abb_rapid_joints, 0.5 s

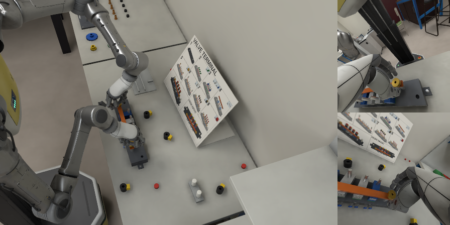R joints 9 14 -48 120 -20 -101 66, 475 -108 94, 0 0 -100, 94 -34 0, 35, tips 14 25 134, 26 76 136, 7 77 136, -11 43 71. L joints 67 42 -85 101 111 -73 -97, 475 110 95, 0 0 -100, 94 34 0, 35, tips 14 -26 134, 26 -77 135, 7 -76 135, -11 -43 72. Torso joints 841. Base. Camera 380 -796 1221, 21 56 -80, 95 -32 2
T_ROB_R: MoveAbsJ [8.7,14.1,-48.4,119.6,-19.9,-101.1,66.1], vmax, fine, tool0;
T_ROB_R: g_MoveTo 34.9;
T_ROB_R: Set_thumb [14.4,25.1,134.2];
T_ROB_R: Set_index [25.8,75.8,135.8];
T_ROB_R: Set_middle [6.7,76.6,135.6];
T_ROB_R: Set_ring [-10.9,43.4,71.0];
T_ROB_L: MoveAbsJ [67.0,41.9,-85.2,101.4,111.5,-72.8,-96.7], vmax, fine, tool0;
T_ROB_L: g_MoveTo 34.6;
T_ROB_L: Set_thumb [14.4,-25.6,134.4];
T_ROB_L: Set_index [25.6,-76.5,135.4];
T_ROB_L: Set_middle [6.6,-76.4,135.2];
T_ROB_L: Set_ring [-10.9,-43.2,71.9];
Set_torso [840.6];
Set_base [0.0,0.0,0.0];

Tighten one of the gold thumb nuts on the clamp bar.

T_ROB_R: MoveAbsJ [8.7,14.1,-48.3,119.4,-19.9,-101.0,66.1], vmax, fine, tool0;
T_ROB_R: g_MoveTo 34.8;
T_ROB_R: Set_thumb [14.6,24.6,134.2];
T_ROB_R: Set_index [25.8,76.4,135.8];
T_ROB_R: Set_middle [6.7,77.2,135.6];
T_ROB_R: Set_ring [-11.0,43.4,71.1];
T_ROB_L: MoveAbsJ [66.8,41.8,-85.3,101.1,111.3,-72.8,-97.0], vmax, fine, tool0;
T_ROB_L: g_MoveTo 22.0;
T_ROB_L: Set_thumb [15.5,-32.2,134.5];
T_ROB_L: Set_index [25.6,-70.2,135.4];
T_ROB_L: Set_middle [6.6,-70.0,135.2];
T_ROB_L: Set_ring [-10.9,-43.2,72.1];
Set_base [-0.1,0.0,0.0];
